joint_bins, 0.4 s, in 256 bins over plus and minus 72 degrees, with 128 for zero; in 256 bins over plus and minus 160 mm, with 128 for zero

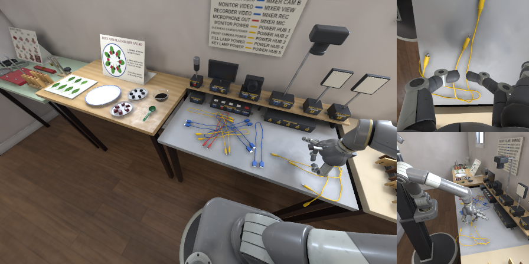R joints 96 36 72 117 -57 61 -19, 453 -279 76, 11 0 -99, 99 0 11, 12, tips 0 -19 158, 30 125 156, 0 17 160, -30 125 157. Torso joints 659. Base. Head 16 52. Camera 12 178 701, 59 17 -79, 28 -96 0

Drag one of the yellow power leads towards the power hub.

147 140 137 126 119 141 56 20 128 128 128 128 128 128 128 128 128 128 128 128 128 128 128 128 128 128
